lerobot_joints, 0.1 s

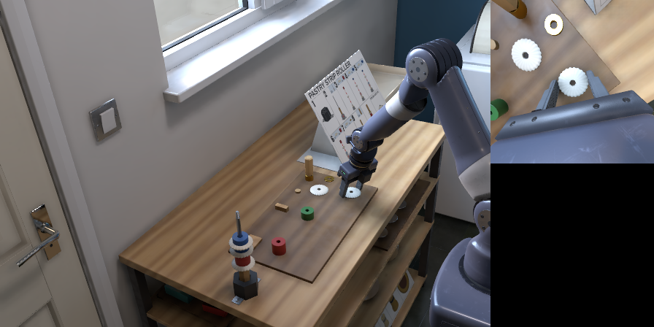R joints 25 46 93 -1 24 2, 518 -211 25, 26 -13 -96, -43 -90 0, 56. Torso joints 482. Base. Camera -26 1044 984, 51 -68 -53, -83 -55 -9
{"j1.pos": 24.6, "j2.pos": 45.9, "j3.pos": 93.1, "j4.pos": -1.2, "j5.pos": 23.9, "j6.pos": 1.9, "grip.pos": 51, "t1.pos": 482.4, "forward.pos": 0.0, "left.pos": 0.0, "turn_left.pos": 0.0}

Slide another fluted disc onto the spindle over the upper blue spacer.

{"j1.pos": 24.5, "j2.pos": 44.9, "j3.pos": 93.2, "j4.pos": -1.3, "j5.pos": 24.9, "j6.pos": 2.0, "grip.pos": 42, "t1.pos": 482.4, "forward.pos": 0.0, "left.pos": 0.1, "turn_left.pos": 0.0}
